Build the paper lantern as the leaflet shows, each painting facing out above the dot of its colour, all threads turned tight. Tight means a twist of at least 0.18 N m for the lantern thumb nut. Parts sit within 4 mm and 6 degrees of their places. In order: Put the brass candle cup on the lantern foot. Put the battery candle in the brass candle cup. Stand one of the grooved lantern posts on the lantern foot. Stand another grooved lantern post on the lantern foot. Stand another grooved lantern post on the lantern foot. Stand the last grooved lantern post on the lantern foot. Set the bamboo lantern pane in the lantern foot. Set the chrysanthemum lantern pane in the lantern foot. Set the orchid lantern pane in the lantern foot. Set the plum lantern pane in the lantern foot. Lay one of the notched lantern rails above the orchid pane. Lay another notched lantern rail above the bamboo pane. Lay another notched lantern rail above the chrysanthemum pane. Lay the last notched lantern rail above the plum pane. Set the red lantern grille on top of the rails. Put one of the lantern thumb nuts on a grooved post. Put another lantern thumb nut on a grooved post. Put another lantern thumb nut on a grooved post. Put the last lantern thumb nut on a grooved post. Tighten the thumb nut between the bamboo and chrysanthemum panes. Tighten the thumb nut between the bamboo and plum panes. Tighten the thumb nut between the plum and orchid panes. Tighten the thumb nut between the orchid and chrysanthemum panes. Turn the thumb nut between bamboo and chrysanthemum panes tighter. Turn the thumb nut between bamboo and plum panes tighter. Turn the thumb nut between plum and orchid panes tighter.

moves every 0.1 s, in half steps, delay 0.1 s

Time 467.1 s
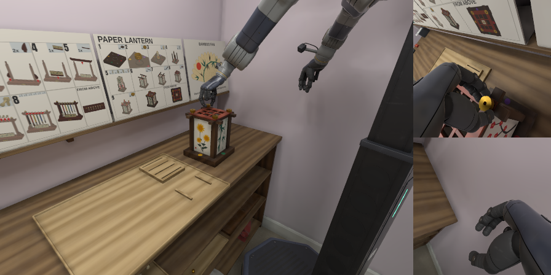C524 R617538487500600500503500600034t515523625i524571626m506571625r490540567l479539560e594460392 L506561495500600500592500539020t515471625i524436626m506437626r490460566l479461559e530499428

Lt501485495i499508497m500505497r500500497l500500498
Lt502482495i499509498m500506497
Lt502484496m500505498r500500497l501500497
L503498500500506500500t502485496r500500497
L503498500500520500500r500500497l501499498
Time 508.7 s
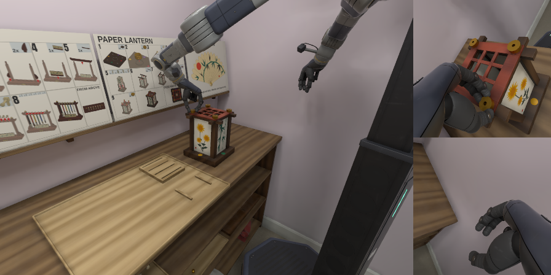C524 R617538487500600500503500600034t515523625i524571626m506571625r490540567l479539560e594461392 L489561470500600500405500468017t516470624i524437625m507438625r490457556l478458551e500486404

hold
hold
Lt500489497i499505499m500504498
L506498497500496500500t500499500i500501500m500501500
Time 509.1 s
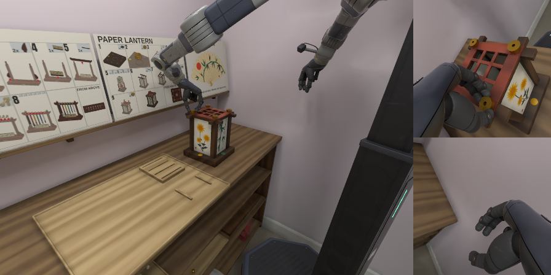C524 R617538487500600500503500600034t515523625i524571626m506571625r490540567l479539560e594461392 L489561470500600499405500468017t516470624i524437625m507438625r490457556l478458551e500486405

L504498499500486500500t500501500i500499500m500499500e495500483
L504498499501472501500t500502500i500497500m500497500
L503500497500440503500t500502500i500496500m500496500
L503502497499410501500t500505500i500493500m500492500r500501502l500501501
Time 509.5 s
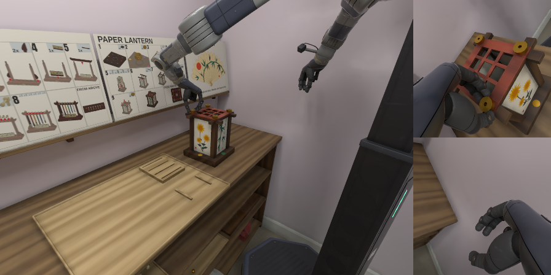C524 R617538487500600500503500600034t515523625i524571626m506571625r490540567l479539560e594461392 L489561471500600500412500453023t515474625i524435625m507436625r490457556l478458551e500487400

L503498497500396500500i500495500r500501504l500501504e530544394
L503496497501396501500l500501503
L504496499501404501500r500501506l501501505
L506498503501410501500r500500504
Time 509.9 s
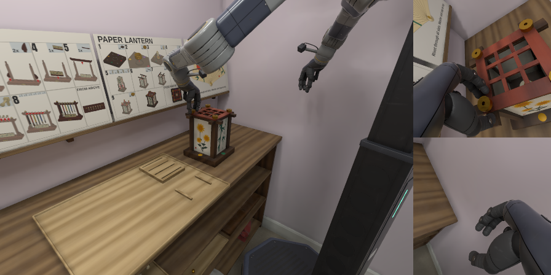C524 R617538486500600500503500600034t515523625i524571626m506571625r490540567l479539560e594461392 L489561470500600499468499405033t515478625i524429625m507429625r490458560l478460554e505496378

L504498504501414501500r500499503l500500503
L504498502500414500500r500500502l500500502
L503498500500414500500i500499500
L501498499501408501500
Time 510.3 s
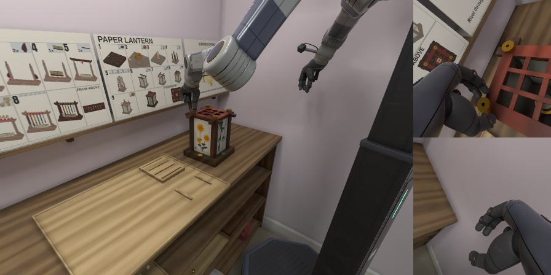C524 R617538487500600500503500600034t515523625i524571626m506571625r490540567l479539560e594461392 L490561470501600500533499405034t515478625i524429625m507429625r490459564l478460558e517505371

L501500499499404501500r500501501l501500501
L503500497497398500500e544526557
L503502497497394500500r500501501l501501501
L500502497497392503500r500500501e480492578
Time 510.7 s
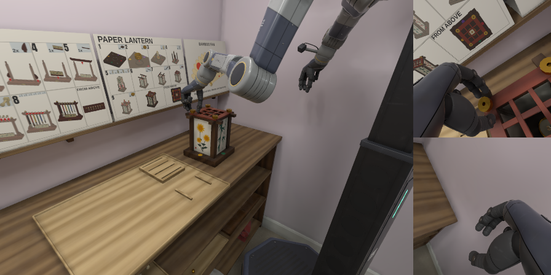C524 R617538487500600500503500600034t515523625i524571626m506571625r490540567l479539560e594460392 L490561471501600501588499452034t515478625i524428625m507429625r490460565l479460559e532515379

L500502497497394503500
L501498499497424503500
L507498499497466500500
hold
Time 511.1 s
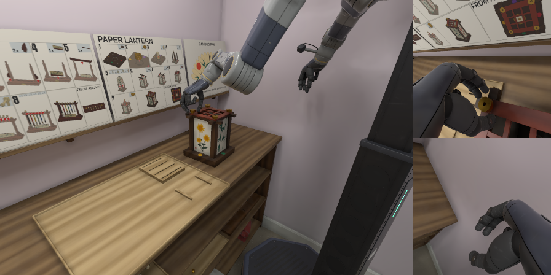C524 R617538487500600500503500600034t515523625i524571626m506571625r490540567l479539560e594460392 L489561471500600500599500513034t515478625i524428625m507429625r490460566l479461560e528513395

hold
hold
L501500499
Lt500494500i500505500m500505500
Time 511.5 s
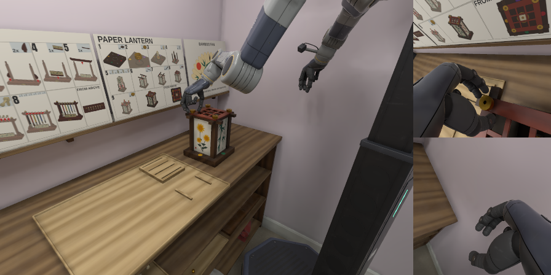C524 R617538486500600500503500600034t515523625i524571626m506571625r490540567l479539560e594460392 L490561470500600500599500515034t515478625i524428625m507429625r490460566l479461560e528512396

hold
Lt500494500i500505500m500505500
Lt500494500i500505500m500505500
Lt500495500i500505500m500505500
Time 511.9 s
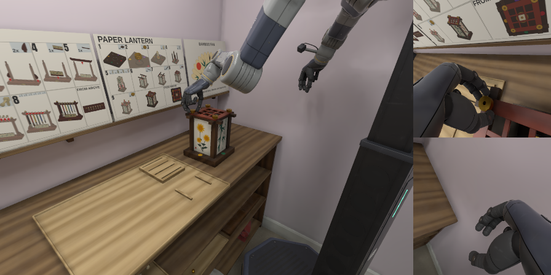C524 R617538487500600500503500600034t515523625i524571626m506571625r490540567l479539560e594460392 L489561470500600500599500515023t515472625i524434625m507434625r490460566l479461560e528512396

Lt500494500i500503500m499500500
Lt500494498i499502499m500503498r500500499l500500499
Lt501486495i498506498m500507497r500500497l500500498
Lt501484494i498508497m500509496l501500497
Lt501487496i499507498m499507498r500500497
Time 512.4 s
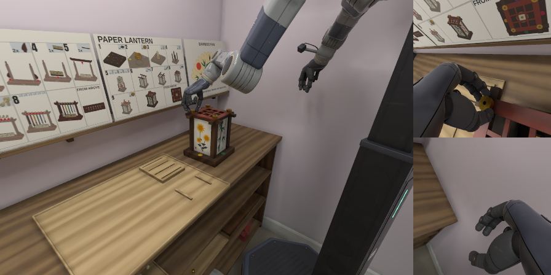C524 R617538487500600500503500600034t515523625i524571626m506571625r490540567l479539560e594460392 L490561470500600500599500514018t515468624i524435625m507436625r490460564l479461559e528512396

L501498499500504500500r500500497l501499497
L501498499500520500500r500500497
L501500499500542500500r500500497l500500498
L501500499500572500500r500499497l500500498e517514436
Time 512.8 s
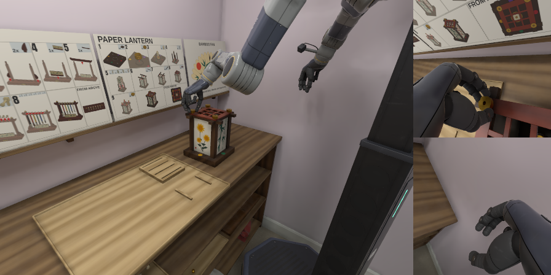C524 R617538487500600500503500600034t515523625i524571626m506571625r490540567l479539560e594460392 L489561470500600499600500504017t516468624i524436625m505436625r490460561l479460555e528513394

L501500499501598499500t500486495l500500498
L501500499501608499500t500484495i499507498m501507497r500499498l500499498e513504426
L501498501501608501500t500482494i499509498m501508497r500499498l500499498
L501498501501602501500i498509497e449468447
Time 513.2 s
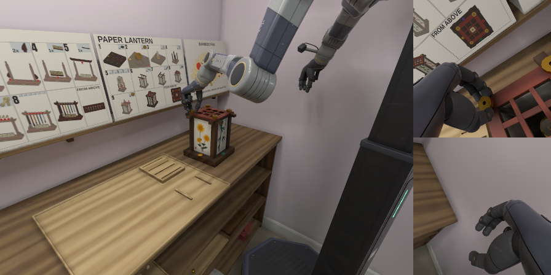C524 R617538486500600500503500600034t515523625i524571626m506571625r490540567l479539560e594460392 L489561470500600499577499437017t516468624i524436625m506436625r490459558l479460553e532515380

L504500502501596499500t500481493r500499499l500499499
L506500500500590497500
L504500499500588497500r499499499l500499499
L503500500500588500500
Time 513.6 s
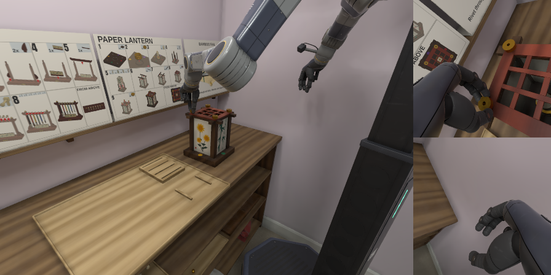C524 R617538487500600500503500600034t515523625i524571626m506571625r490540567l479539560e594461392 L489562470500600499517499402017t515468624i524437625m506436625r490458557l478459551e517505371

L503498500500588500500
L503498500500588497500
L503500500500596497500
L503500500501606499500
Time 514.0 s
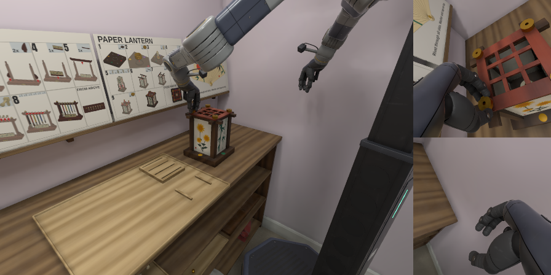C524 R617538487500600500503500600034t515523625i524571626m506571625r490540567l479539560e594461392 L489562470500600499453499412017t515468624i524437625m506436625r490458556l478458551e505495378

L504500502501610499500
L506498500500608500500
L506496500500572500500
L506498500500530500500
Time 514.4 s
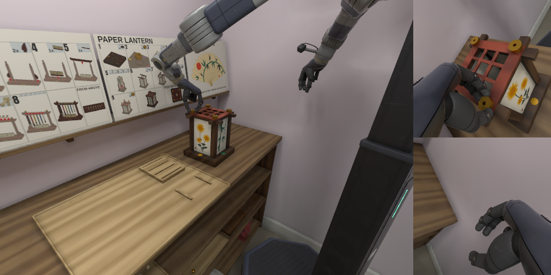C524 R617538487500600500503500600034t515523625i524571626m506571625r490540567l479539560e594461392 L489561470500600500404500471017t515469624i524437625m506437625r490458556l478458551e500486403

hold
hold
L506498500499498501500t501484495i499507498m500507497
L506498500499496501500t500493498i500503499m500503499e496494498
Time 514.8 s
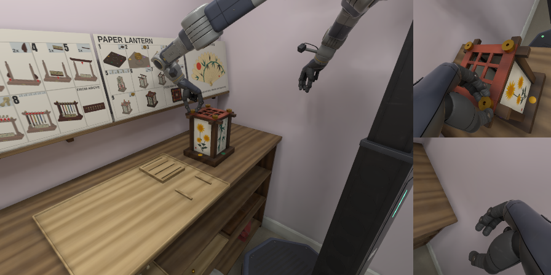C524 R617538486500600500503500600034t515523625i524571626m506571625r490540567l479539560e594461392 L489561470500600500403500476017t516469624i524437625m506437625r490458556l478458551e501485408

L506498500500488500500t500501500i500499500m500499500
L504498499500472500500t500502500i500498500m500498500
L504500499500440500500t500502500i499497500m500497500
L503500497499410501500t500503500i500496500m500496500
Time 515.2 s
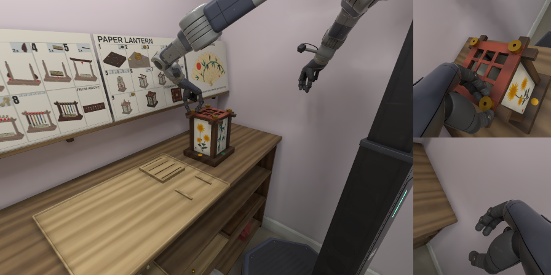C524 R617538487500600500503500600034t515523625i524571626m506571625r490540567l479539560e594461392 L489561471500600500408500461022t516472624i524435625m506435625r490458556l478458551e500485404

L503498494499396501500t500506500i500495500m500494500r500500503l500501503e521544383
L503496497501396501500t500506500r500501504
L504498499501404501500t500504500r500502507l501502506e533532418
L504498502501410501500t500501500i500499500l501501503
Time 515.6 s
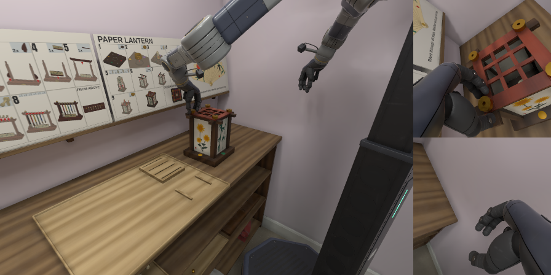C524 R617538486500600500503500600034t515523625i524571626m506571625r490540567l479539560e594461392 L489562470500600499460499408033t515478624i524430625m506429625r490458559l478459554e504494380

L504498502501414501500r500500504l500500503
L504498502500418500500r500500502l500500502
L504498502500418500500r500500502
L503498500500414500500l501500501
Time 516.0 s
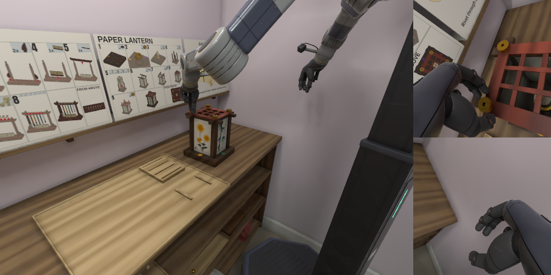C524 R617538487500600500503500600034t515523625i524571626m506571625r490540567l479539560e594461392 L489561470500600499530499405034t515478624i524429625m506429625r490459565l478460558e516504370

L501498499500410500500r500500501l501500501
L501500499499404501500
L503502497497398503500e544528563
L502504496496394501500l500501501
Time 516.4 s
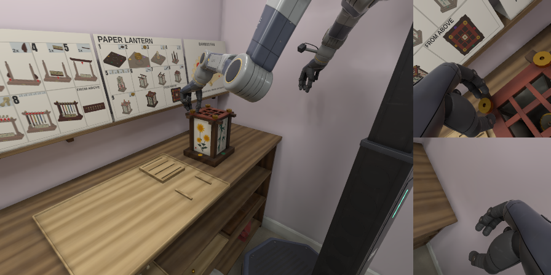C524 R617538487500600500503500600034t515523625i524571626m506571625r490540567l479539560e594461392 L489561471501600501579500439034t515478624i524429625m506429625r490459566l479460559e529513376

L502502496497392500500e481492583
L503500497499420501500
L503498497497464503500
hold
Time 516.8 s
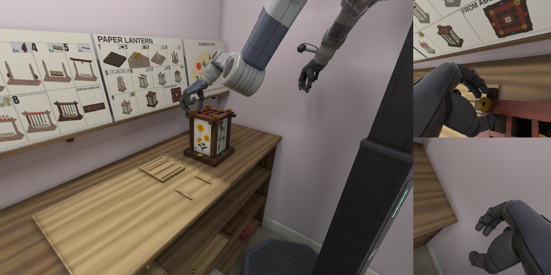C524 R617538487500600500503500600034t515523625i524571626m506571625r490540567l479539560e594460392 L489561471500600501600500500034t515478624i524429625m506429625r490459566l478461560e528513391

hold
L503500497500500500500
L503500500
Lt500495500i500503500m500505500
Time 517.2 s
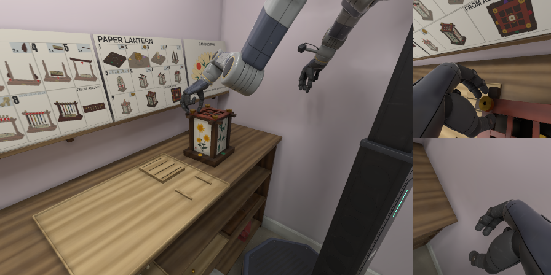C524 R617538486500600500503500600034t515523625i524571626m506571625r490540567l479539560e594460392 L489561470500600500600500501034t515478624i524429625m506429625r490459566l478461560e528513392

hold
Lt500495500i500503500m500505500
Lt500496500i500503500m500505500
Lt500496500i500503500m500505500
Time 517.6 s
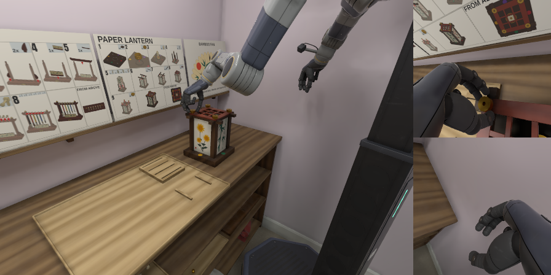C524 R617538487500600500503500600034t515523625i524571626m506571625r490540567l479539560e594460392 L489561471500600500600500501024t515473624i524433625m506434625r490459566l478461560e528513392

Lt500496500i500503500m500505500
Lt500501500i500503501m500499500
Li500503501
Li500505500
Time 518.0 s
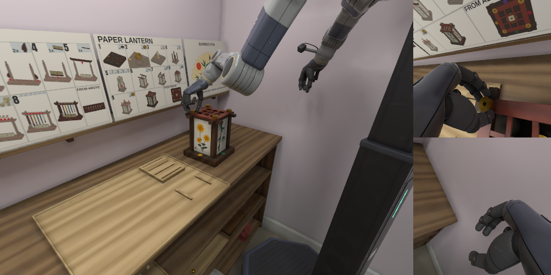C524 R617538487500600500503500600034t515523625i524571626m506571625r490540567l479539560e594460392 L489561470500600500600500501021t516472625i524436626m507435626r490459566l478461560e528513392

Li500507500
Lt500495499i499503499m500503499
Lt500490498i499505498m500505498r500500498l501499498
L504498499500504500500t500490497r500500497
L504498499500518500500t500490498i499506498m500504499l501499497
